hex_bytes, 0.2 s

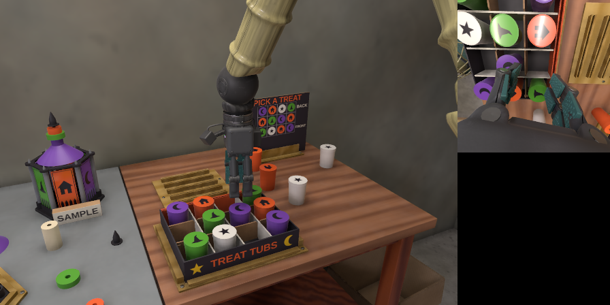R 16 394 722, 0 100 -1, -14 1 99, 57. Base. Camera 1302, -1 40 92, 100 1 0

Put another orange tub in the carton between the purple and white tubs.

68B9F88037FC7FD7677DA800800800
